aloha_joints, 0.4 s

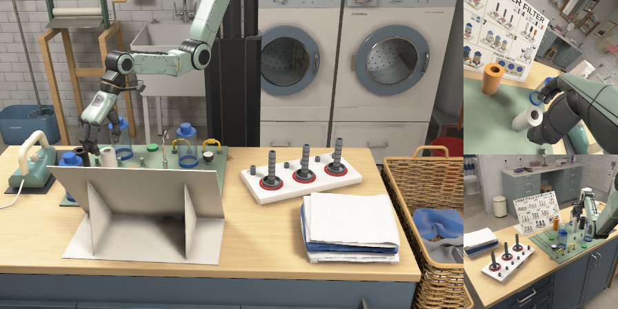R joints 43 29 78 3 -70 -5, 605 -444 1001, 0 0 -100, 79 -61 0, 70, tips 19 12 148, 31 101 150, 8 101 149, -13 49 80. Torso joints 790. Camera 1926 -94 1725, -86 3 -51, 5 100 -2
[0.746, 0.503, 1.367, 0.054, -1.228, -0.090, 0.61, 0.019, 0.012, 0.148, 0.031, 0.101, 0.150, 0.008, 0.101, 0.149, -0.013, 0.049, 0.080, 0.790]

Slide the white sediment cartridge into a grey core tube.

[0.744, 0.488, 1.311, 0.055, -1.157, -0.093, 0.47, 0.019, 0.020, 0.148, 0.031, 0.092, 0.150, 0.008, 0.093, 0.149, -0.013, 0.049, 0.079, 0.790]
